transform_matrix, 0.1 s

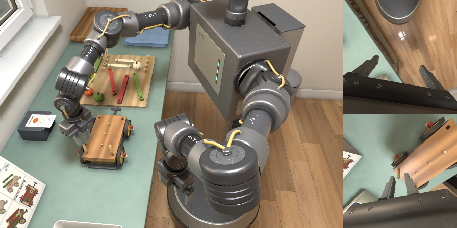R 619 -21 929, 1 0 -100, -81 -59 0, 26. L 365 299 940, 0 0 -100, -41 91 0, 110. Base. Camera 527 727 1761, -23 -65 -72, -94 34 0
right matrix: 0.588 -0.809 0.007 0.619 -0.809 -0.588 -0.002 -0.021 0.005 -0.004 -1.000 0.929; gripper: 0.026
left matrix: -0.914 -0.406 0.002 0.365 -0.406 0.914 -0.004 0.299 0.000 -0.005 -1.000 0.940; gripper: 0.110
base: 0.000 0.000 0.000

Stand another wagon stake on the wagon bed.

right matrix: 0.636 -0.772 0.007 0.612 -0.772 -0.636 -0.002 -0.060 0.006 -0.004 -1.000 0.944
left matrix: -0.914 -0.406 0.002 0.365 -0.406 0.914 -0.003 0.298 -0.001 -0.004 -1.000 0.940
